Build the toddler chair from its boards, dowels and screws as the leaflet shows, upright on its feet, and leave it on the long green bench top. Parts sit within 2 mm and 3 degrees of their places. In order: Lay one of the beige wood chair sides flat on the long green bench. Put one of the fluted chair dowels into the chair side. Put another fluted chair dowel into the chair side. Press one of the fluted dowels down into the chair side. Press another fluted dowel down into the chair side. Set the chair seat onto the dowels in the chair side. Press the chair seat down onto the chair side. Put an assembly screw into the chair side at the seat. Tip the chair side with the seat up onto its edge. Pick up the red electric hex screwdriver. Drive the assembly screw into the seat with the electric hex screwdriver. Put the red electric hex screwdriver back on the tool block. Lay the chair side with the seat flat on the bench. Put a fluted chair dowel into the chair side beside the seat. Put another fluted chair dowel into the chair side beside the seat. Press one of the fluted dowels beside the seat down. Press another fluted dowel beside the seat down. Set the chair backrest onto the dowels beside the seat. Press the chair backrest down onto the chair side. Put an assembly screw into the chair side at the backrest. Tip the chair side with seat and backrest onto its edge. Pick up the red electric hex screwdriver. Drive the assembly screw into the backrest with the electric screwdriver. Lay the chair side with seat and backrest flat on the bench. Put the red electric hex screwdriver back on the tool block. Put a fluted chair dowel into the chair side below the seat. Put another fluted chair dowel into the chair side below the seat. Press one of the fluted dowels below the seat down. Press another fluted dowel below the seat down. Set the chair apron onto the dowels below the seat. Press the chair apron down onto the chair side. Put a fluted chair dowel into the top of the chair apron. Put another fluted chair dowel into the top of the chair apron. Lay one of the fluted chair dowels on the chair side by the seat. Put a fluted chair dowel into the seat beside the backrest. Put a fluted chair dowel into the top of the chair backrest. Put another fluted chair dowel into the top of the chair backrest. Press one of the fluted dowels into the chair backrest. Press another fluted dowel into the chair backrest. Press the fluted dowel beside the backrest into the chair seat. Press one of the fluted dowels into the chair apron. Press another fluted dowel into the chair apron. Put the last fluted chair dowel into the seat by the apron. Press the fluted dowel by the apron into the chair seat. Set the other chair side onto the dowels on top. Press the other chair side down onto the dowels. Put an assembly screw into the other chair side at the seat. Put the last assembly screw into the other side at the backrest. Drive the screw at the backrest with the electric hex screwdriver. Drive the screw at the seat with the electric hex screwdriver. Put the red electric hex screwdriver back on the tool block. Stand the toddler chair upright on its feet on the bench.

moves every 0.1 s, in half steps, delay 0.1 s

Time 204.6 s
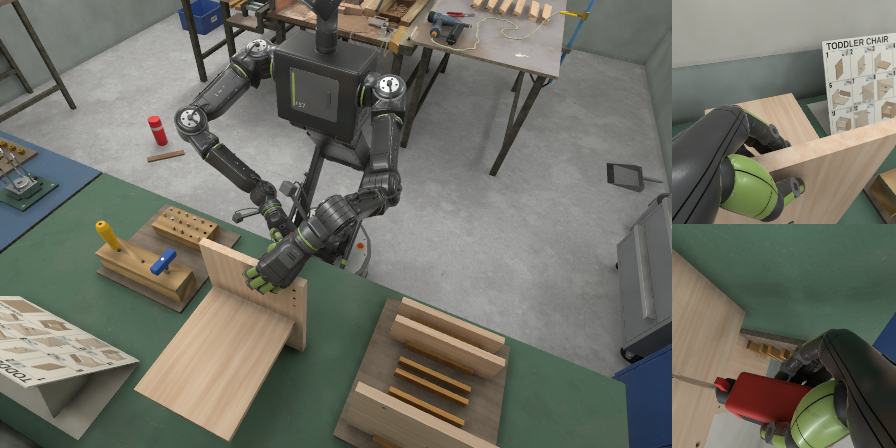C551 R477714394527459413542587473036t514517625i521567625m504569624r487570621l472569609e403677482 L466674356442579522544507590011t519466624i523440625m506440625r487441621l473442610e540677422

hold
R490492487
hold
R490492487
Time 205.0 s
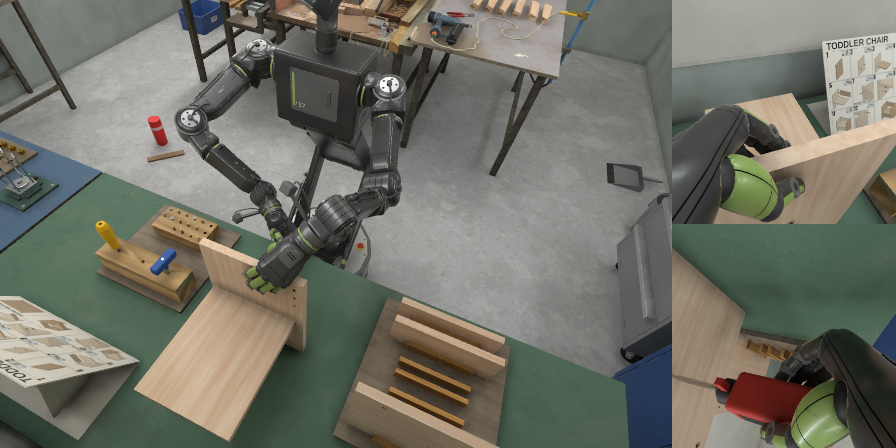C551 R477714394527460413542587473036t513517625i521567625m504569624r487571621l472570609e403677482 L466674356442579522544507590011t519466624i523440625m506440625r487441621l473442610e540677422

hold
Ri499486497
hold
R492492488
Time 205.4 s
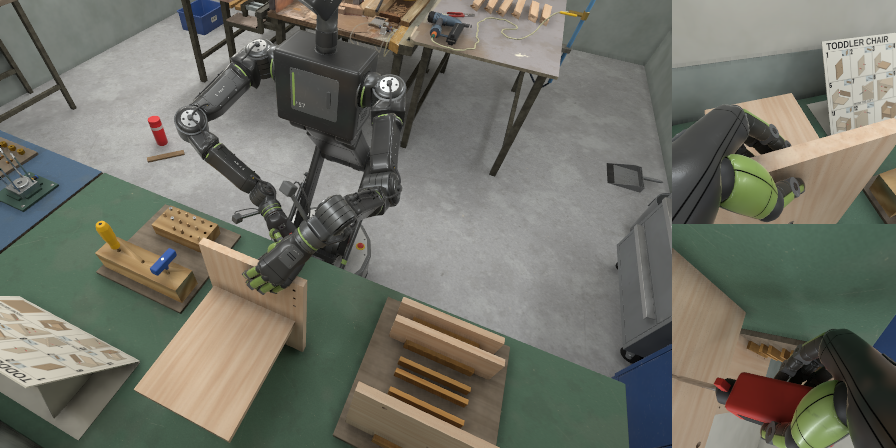C551 R476714394527460413542587473036t513517625i520567625m504569624r487571621l472570609e403677482 L466674356442579522544507590011t519466624i523440625m506440625r487441621l473442610e540677422

hold
hold
hold
hold
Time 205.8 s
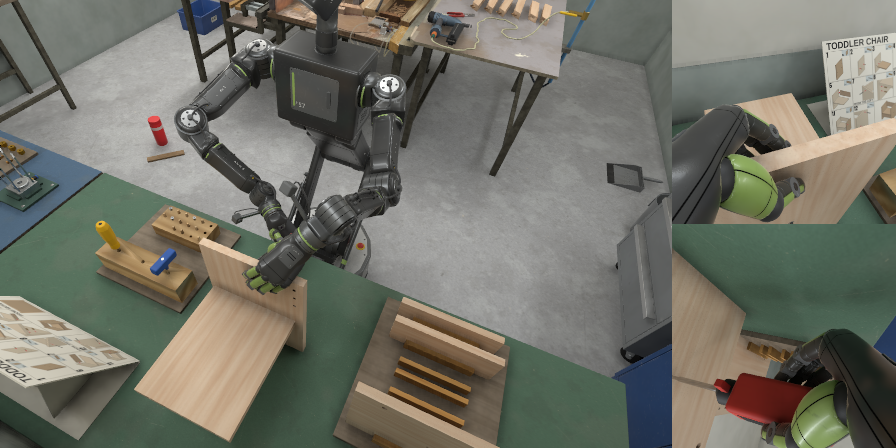C551 R476714394527460413541587473037t512516625i520567625m504569624r487571621l472570609e403676482 L466674356442579522544507590011t519466624i523440625m506440625r487441621l473442610e540677422

hold
hold
R495490496
R497490501
R500492500
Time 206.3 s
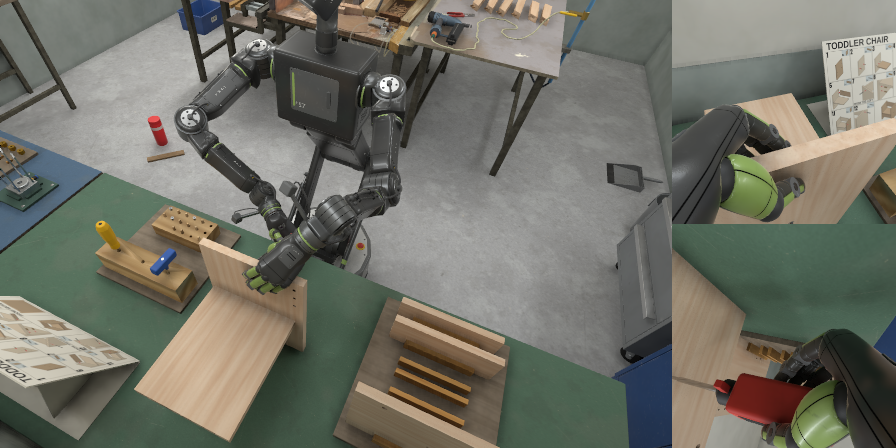C551 R476714394527460412541587473037t512516625i520567625m504569624r487571621l472570609e403676482 L466674356442579522544507590011t519466624i523440625m506440625r487441621l473442610e540677422

hold
R500492500
hold
Rt517541485i499488497m500491498r500496500l499496500
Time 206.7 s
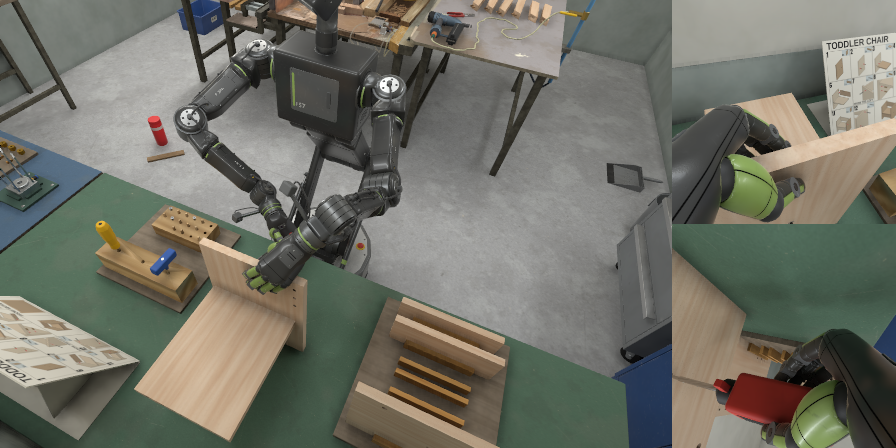C551 R476714394527461412541587473037t513516625i520567625m504569624r487571621l472570609e402676482 L466674356442579522544507590011t519466624i523440625m506440625r487441621l473442610e540677422

R502494505t516537488i499490498m500492499r500497500
R507494516t515533490i500492498m500493499
R517496533t513531492
R524498546t511529492i500492498m499493499
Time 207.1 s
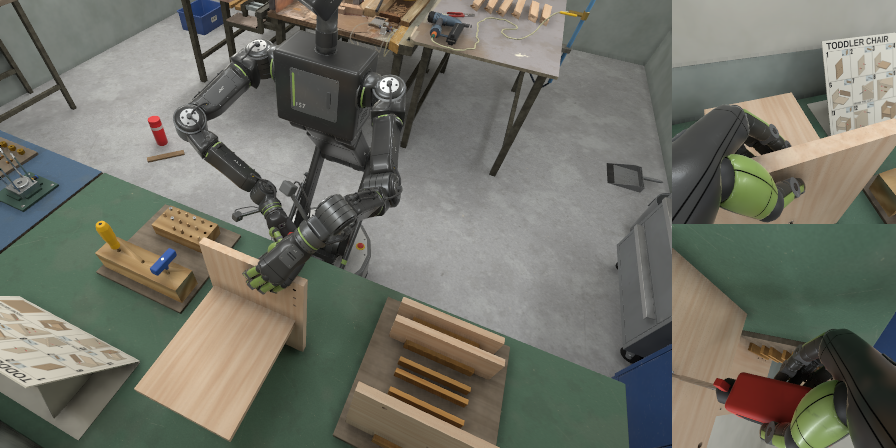C551 R476713395526460412540587473037t514516625i520568625m504569624r487571622l472570609e402675482 L466675356442579522544507590011t519466624i523441625m506441625r487441621l473442610e541678422

R528502543t500526494i499489497m500492499l500497500
Rt496525494l500497500
Rt492521495i500485496m501490497r501496499l501497500
R499498502498500495500t492520496l501498499
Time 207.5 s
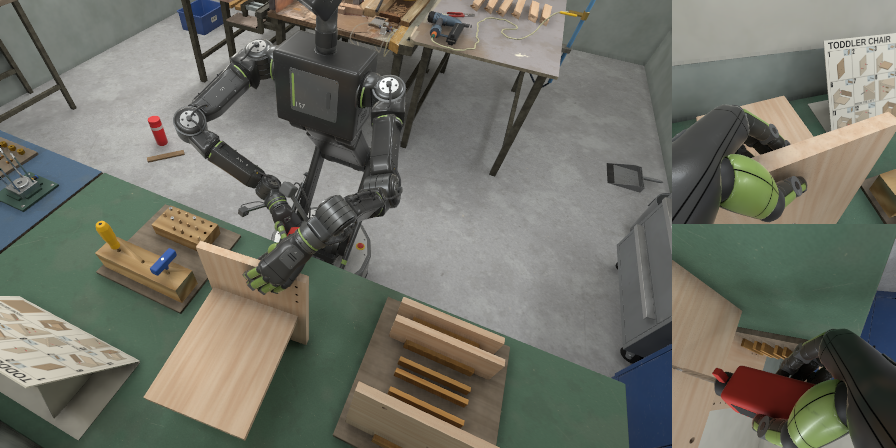C551 R479713401525459412543586472037t523519624i520571626m503571626r487571622l472568610e402678483 L466675356442578522543506590010t521466624i523440625m506441624r488443620l473445609e541678422

Ri500486497l502498499
Ri499488497m501491497r500497499
R496492505501500498500m501492498l501499500
R473476524507506488500l501500500e472480515
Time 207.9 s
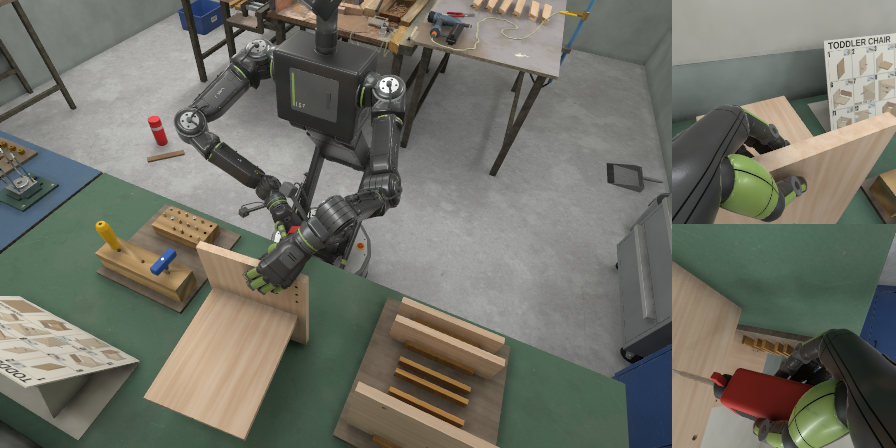C551 R479713401524458413545585472038t521517625i521569625m504570626r487570622l472567609e401679484 L466675356442578522543506590010t521466624i523440625m506441624r488443620l473445609e541678422

R446456543513514477500r501498500
R434446551516518472500
R433444549516518472500 L501540509501496496500
R432446540516516472500 L508540533490498503500
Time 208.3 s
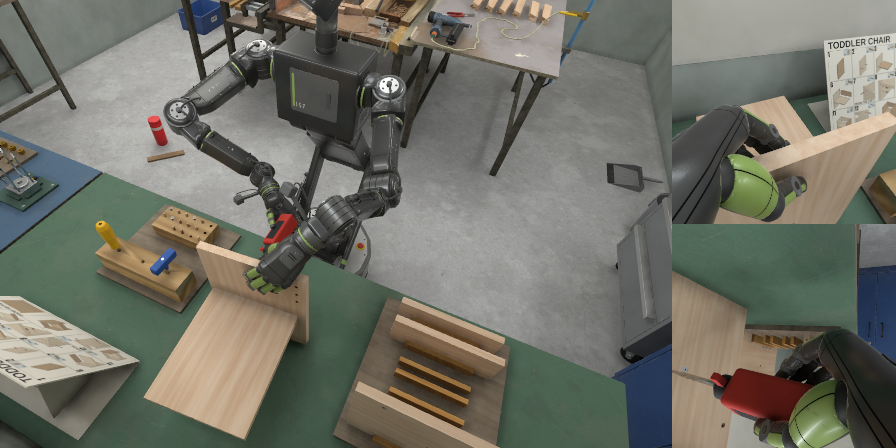C551 R469706409511463408554580475038t520517625i521569625m504571626r487571622l472568609e392674491 L466675356442578522543506590010t521466624i523440625m506441624r488443620l473445609e541678422

R429446532516516472500 L516542562480498507500
R428442523516516472500 L523548582472498510500
R425440515517518473500e459442553 L527554588471498512500
R422438505517518473500 L530562587471498514500
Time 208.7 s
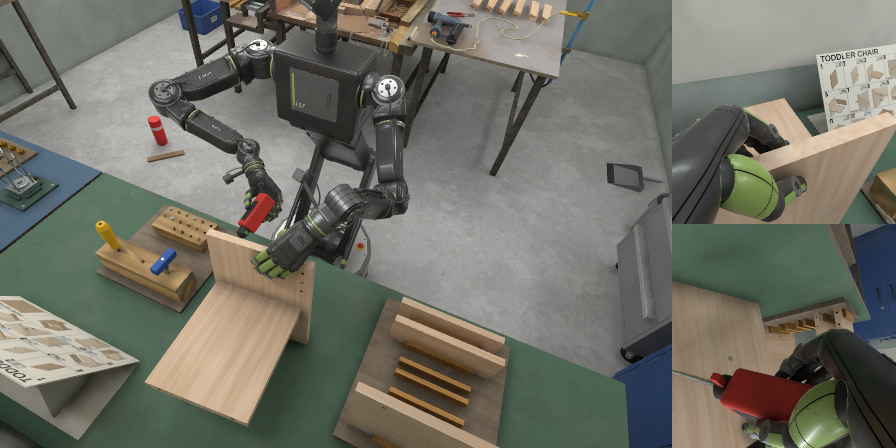C551 R454696416493475404568570477038t520517625i521569625m504571626r487571622l472568609e381666503 L470676367437577509542524588010t521466624i522440625m506441624r488443620l473445609e551692428

R418440500517518473500 L532568582472498517500
R418440495516518472500 L535572579472500517500
R419438493516518472500 L536576572472500517500
R419438491517518473500t496522496i500490498 L536578566473500519500
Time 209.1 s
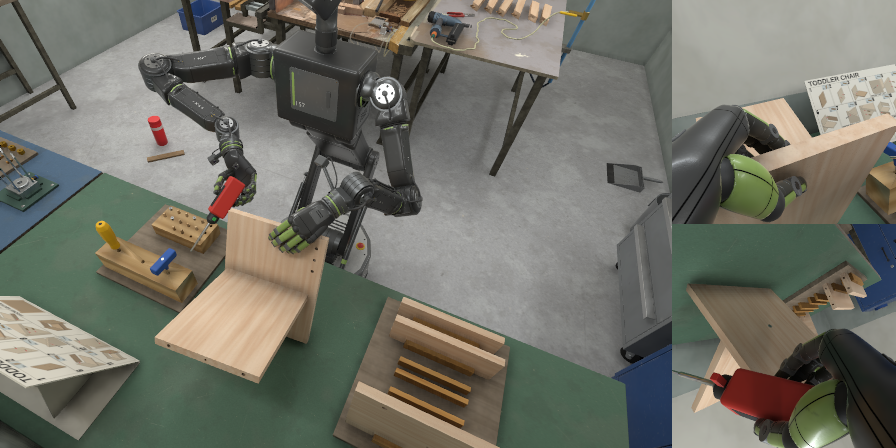C551 R436683418476490403578557475038t520517625i521569625m504571626r487571622l472568609e374653515 L476682386429570490538550577010t521466624i522440625m506441624r488443620l473445609e567710444

R420440489519518473500 L538582561473500519500
R422440490519518473500 L538584556472500521500
R422442490517518473500 L533580556470502522500
R423452488516518472500 L531578558470502520500
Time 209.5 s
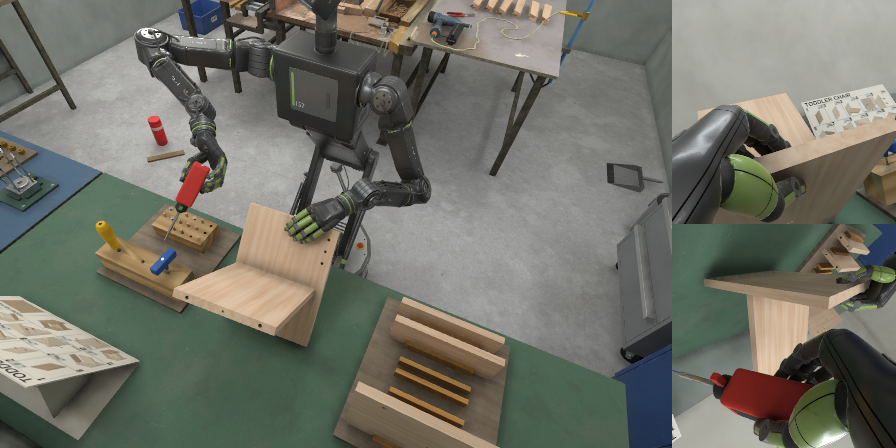C551 R418671417464510407585543471038t521517625i521570626m504571626r487571622l472568609e373639527 L484694401422557474531572562011t520467624i522441625m506442624r487443621l473444609e581721469

R429464484516518472500 L533576558470500520500t504451468i497527487m499513494l501503499
R435476478517518473500e516454498 L531580556468500521500
R442484472517520473500e509482484 L531586551466502521500
R449500467517520473500e505500472 L529590546466502521500
